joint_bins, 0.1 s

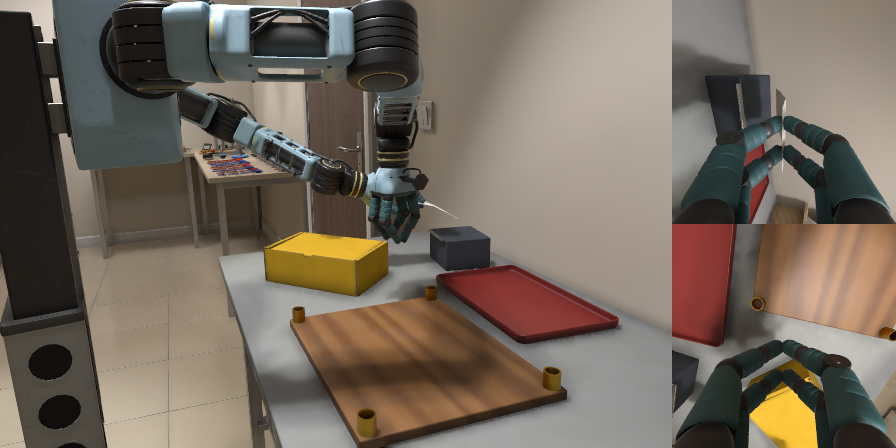R joints 90 31 -109 90 90 -71 -124, 496 -121 143, 0 0 -100, -100 -6 0, 0, tips 18 -8 130, 19 5 130, -19 4 131, -19 -8 130. L joints 66 26 -101 79 -20 -36 -74, 672 42 162, 89 -32 -31, 29 -11 95, 0, tips 19 5 130, 19 -6 130, -19 -6 130, -19 5 131. Torso joints 784. Base. Camera -42 -915 401, 45 86 -24, 88 -47 -4

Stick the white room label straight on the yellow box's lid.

126 121 130 120 129 127 117 0 128 128 128 128 128 128 128 128 128 128 128 128 121 127 129 147 131 92 124 0 128 128 128 128 128 128 128 128 128 128 128 128 128 128 128 128
